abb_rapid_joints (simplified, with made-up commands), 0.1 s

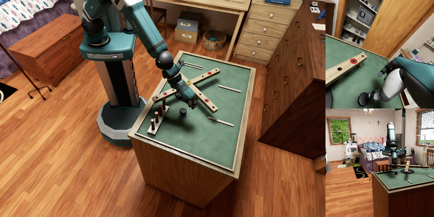R joints -49 39 95 4 12, 471 509 113, -5 15 -99, 77 63 6, 32, tips 15 14 125, 15 79 126, 6 44 74. Torso joints 650. Base. Camera 1004 405 767, -61 -2 -79, -2 100 -1
MoveAbsJ [-49.1,39.3,95.3,4.4,12.4], v10, fine, tool0;
g_MoveTo 31.7;
Set_thumb [15.3,14.3,124.6];
Set_index [15.1,78.5,125.5];
Set_middle [6.4,43.5,74.0];
Set_torso [649.8];
Set_base [0.0,0.0,0.0];

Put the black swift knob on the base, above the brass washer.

MoveAbsJ [-49.2,39.5,95.5,4.6,9.8], v40, fine, tool0;
g_MoveTo 27.7;
Set_thumb [15.3,16.4,124.1];
Set_index [15.1,76.4,125.0];
Set_middle [6.5,43.6,73.8];
Set_base [-0.1,0.0,0.0];
